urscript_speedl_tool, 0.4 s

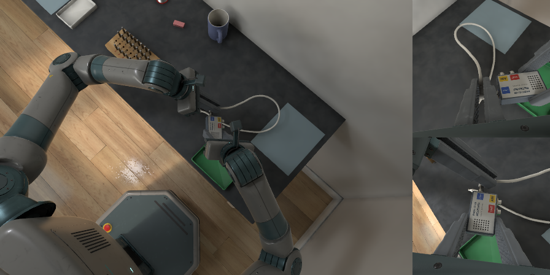R 24 883 215, -24 82 51, 96 28 1, 49. L 28 882 307, 58 82 -3, 3 -6 -100, 9. Camera 1015, 0 97 23, 100 0 0

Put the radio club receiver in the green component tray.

speedl(in_tool([0.000, 0.000, 0.000, 0.00, 0.00, 0.00]), a=5) # right
rq_move(179) # right
speedl(in_tool([-0.004, 0.015, -0.001, 0.02, 0.00, -0.05]), a=5) # left
rq_move(255) # left
